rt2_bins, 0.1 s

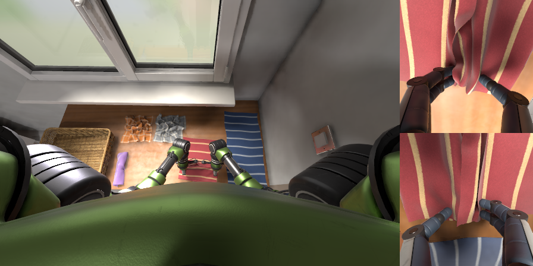R 239 -95 16, 2 0 -100, 100 -1 2, 49, tips 0 -35 145, 12 31 146, -12 31 146. L 244 97 16, 1 -1 -100, -100 0 -1, 43, tips 0 32 144, 12 -28 146, -12 -29 146. Base. Head 0 69. Camera 86 0 1009, 36 0 -93, 0 -100 0

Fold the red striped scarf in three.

0 129 128 128 128 128 128 164 128 128 128 128 128 128 128 128 128 129 128 128 128 128 128 172 128 128 128 128 128 128 128 128 128 128 128 128 128 128
